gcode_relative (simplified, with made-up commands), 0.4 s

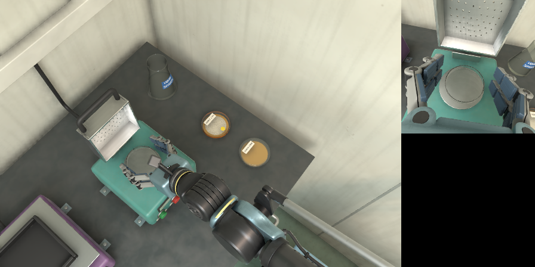R 822 -24 992, 86 -1 -51, -3 -100 -3, 93. Camera 480 141 1884, 27 -32 -91, -77 -64 -1

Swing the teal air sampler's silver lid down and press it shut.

G91 G1 X-10.0 Y-0.3 Z53.6 A14.7 B3.8 C-11.2 S48.3
